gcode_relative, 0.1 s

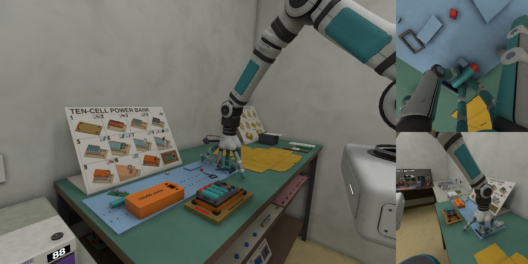R 552 -234 22, 7 -10 -99, -25 -97 8, 29, tips 0 -22 147, 113 -37 129, 13 18 147, -13 19 147, -112 -36 130. Base. Camera 221 526 305, 53 -83 -16, -84 -54 3

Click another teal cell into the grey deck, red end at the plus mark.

G91 G1 X0.0 Y0.0 Z0.0 A0.0 B0.0 C0.0 S24.2
M100 (thumb) 0.0 2.9 -0.1
M100 (middle) -1.5 -2.1 0.0
M100 (ring) 1.9 -3.2 0.1
